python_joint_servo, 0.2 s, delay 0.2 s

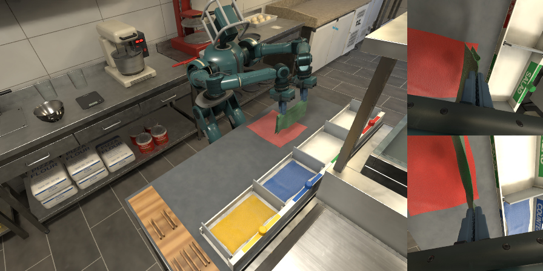R joints 107 23 -95 83 -85 88 149, 542 -86 190, 21 -1 -98, 98 0 21, 2. L joints 103 22 -89 80 -89 92 147, 551 84 190, 21 0 -98, 98 -1 21, 2. Torso joints 355. Base. Camera 1039 -942 876, -62 44 -65, 64 76 -9
right.servo_j([1.874, 0.405, -1.654, 1.446, -1.488, 1.539, 2.607])
right.gripper.move(0.002)
left.servo_j([1.799, 0.388, -1.549, 1.398, -1.560, 1.600, 2.567])
left.gripper.move(0.002)
torso.move(0.355)
base.move(0.000, 0.000, 0.000)

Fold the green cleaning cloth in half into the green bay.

right.servo_j([1.873, 0.377, -1.670, 1.374, -1.604, 1.450, 2.572])
right.gripper.move(0.005)
left.servo_j([1.801, 0.361, -1.567, 1.334, -1.681, 1.497, 2.535])
left.gripper.move(0.005)
